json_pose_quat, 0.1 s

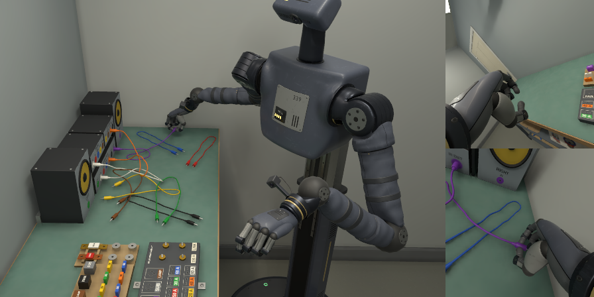R 36 -747 24, 12 5 -99, 39 -92 0, 0, tips 18 36 105, 19 57 107, 7 43 64, -10 41 58, -22 41 52. L 527 259 264, 58 0 -82, -82 0 -58, 9, tips 18 -30 106, 18 -65 108, 7 -43 74, -10 -40 66, -21 -39 59. Base. Camera 1036 760 929, -57 -66 -48, -76 64 2
{"right": {"position": [0.036, -0.747, 0.024], "rotation": [0.013, -0.978, -0.199, -0.066], "gripper": 0.000, "thumb": [0.018, 0.036, 0.105], "index": [0.019, 0.057, 0.107], "middle": [0.007, 0.043, 0.064], "ring": [-0.010, 0.041, 0.058], "little": [-0.022, 0.041, 0.052]}, "left": {"position": [0.527, 0.259, 0.264], "rotation": [0.213, -0.675, 0.674, -0.214], "gripper": 0.009, "thumb": [0.018, -0.030, 0.106], "index": [0.018, -0.065, 0.108], "middle": [0.007, -0.043, 0.074], "ring": [-0.010, -0.040, 0.066], "little": [-0.021, -0.039, 0.059]}, "base": [0.000, 0.000, 0.000]}

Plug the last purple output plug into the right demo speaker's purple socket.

{"right": {"position": [0.043, -0.729, 0.019], "rotation": [0.024, -0.943, -0.325, -0.067], "thumb": [0.019, 0.050, 0.097], "index": [0.022, 0.043, 0.099], "middle": [0.007, 0.044, 0.063], "ring": [-0.010, 0.042, 0.057], "little": [-0.021, 0.041, 0.052]}, "left": {"position": [0.528, 0.259, 0.264], "index": [0.017, -0.064, 0.107], "middle": [0.007, -0.044, 0.074]}}
